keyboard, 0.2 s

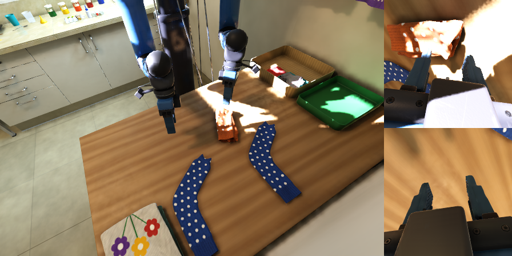R -118 500 429, 2 97 -24, 7 -24 -97, 54. L 106 522 576, -12 93 -34, 29 36 89, 50. Base. Camera 601, -7 77 63, 100 8 0

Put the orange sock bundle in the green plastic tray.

L> r3 s11 i4 q5 l1 z18
